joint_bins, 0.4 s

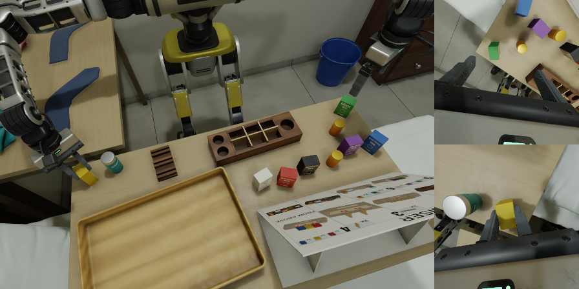R joints 104 83 -118 99 -84 63 -23, 422 -428 840, 21 15 -97, 59 -81 0, 28. L joints 114 74 -104 100 -82 98 -125, 410 393 976, 0 0 -100, 48 -88 0, 110. Torso joints 350. Base. Camera 805 -78 1471, -51 7 -86, 21 98 -5

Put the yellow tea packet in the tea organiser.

145 129 150 138 135 166 129 42 128 128 128 128 128 128 128 255 128 128 128 128
